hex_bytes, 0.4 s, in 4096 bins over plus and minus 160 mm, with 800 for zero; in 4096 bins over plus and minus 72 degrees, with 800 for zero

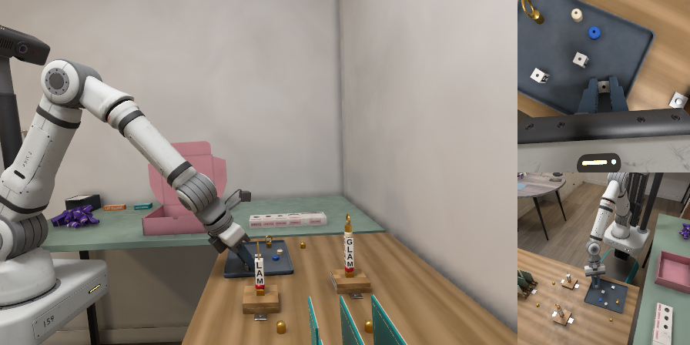R -42 305 728, 45 85 26, 50 0 -87, 16. Camera 329, -1 11 99, 100 6 0

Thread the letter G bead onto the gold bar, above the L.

843801797800800800FF6
